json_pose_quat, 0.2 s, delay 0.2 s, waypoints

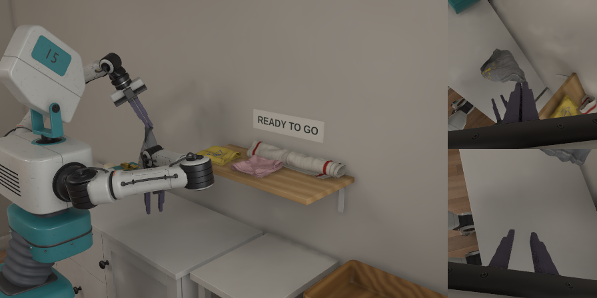R 398 -70 146, 21 36 -91, 92 -39 5, 34. L 476 45 431, 41 -22 -89, 77 -43 46, 2. Base. Camera -529 -1360 839, 68 68 -29, 71 -71 -1
{"right": {"position": [0.398, -0.070, 0.146], "rotation": [0.096, -0.812, -0.542, -0.192], "gripper": 0.034}, "left": {"position": [0.476, 0.045, 0.431], "rotation": [0.204, 0.838, 0.491, 0.124], "gripper": 0.002}, "base": [0.000, 0.000, 0.000]}

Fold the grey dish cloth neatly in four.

{"right": {"position": [0.398, -0.070, 0.145], "rotation": [0.096, -0.814, -0.540, -0.190]}, "left": {"position": [0.469, 0.038, 0.381], "rotation": [0.203, 0.841, 0.486, 0.126], "gripper": 0.003}}
